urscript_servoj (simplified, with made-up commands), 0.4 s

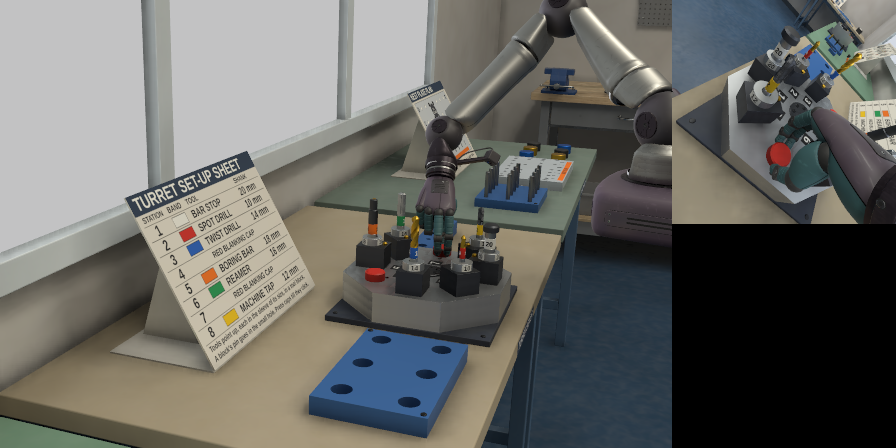R joints 32 58 46 104 -4 42 -106, 436 122 86, 0 0 -100, -34 94 0, 28, tips 15 24 124, 25 67 125, 6 68 125, -10 43 56, -22 41 51. Torso joints 740. Base. Camera -185 1636 590, 48 -83 -27, -86 -50 2
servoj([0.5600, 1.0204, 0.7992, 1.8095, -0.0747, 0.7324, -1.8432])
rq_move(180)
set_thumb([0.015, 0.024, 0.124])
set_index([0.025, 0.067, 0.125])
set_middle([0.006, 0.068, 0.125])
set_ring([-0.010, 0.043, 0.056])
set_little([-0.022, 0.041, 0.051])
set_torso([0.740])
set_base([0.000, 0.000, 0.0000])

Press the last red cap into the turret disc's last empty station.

servoj([0.5531, 1.0403, 0.7891, 1.8012, -0.0829, 0.7217, -1.8483])
rq_move(219)
set_thumb([0.020, 0.058, 0.111])
set_index([0.022, 0.050, 0.119])
set_middle([0.006, 0.053, 0.119])
set_little([-0.021, 0.041, 0.052])
